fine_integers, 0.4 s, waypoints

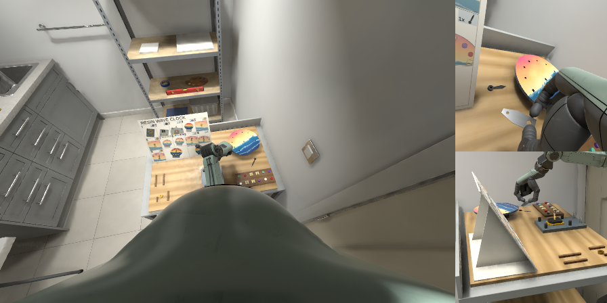R 605 7 112, 1 0 -100, 78 -63 1, 7, tips 22 37 129, 24 72 131, 8 54 75, -14 52 67. Base. Camera 99 -3 968, 53 -2 -85, -4 -100 0
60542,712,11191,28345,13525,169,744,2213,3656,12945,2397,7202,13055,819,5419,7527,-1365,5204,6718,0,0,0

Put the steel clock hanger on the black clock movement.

53285,4987,10998,30702,6794,10,0,2246,4240,12699,2491,6597,12777,822,5342,7588,-1364,5213,6720,-1,0,2
